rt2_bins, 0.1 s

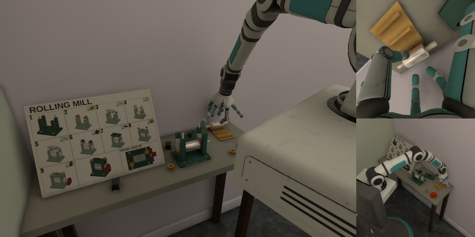R 649 -364 877, 22 -7 -97, 92 -31 23, 52, tips 0 -34 147, 113 -37 129, 20 28 147, -20 28 147, -113 -37 129. Base. Camera 45 405 1364, 68 -57 -46, -64 -77 0

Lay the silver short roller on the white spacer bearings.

0 128 128 126 128 128 128 171 128 128 128 128 128 128 128 128 128 128 128 128 128 128 128 128 128 128
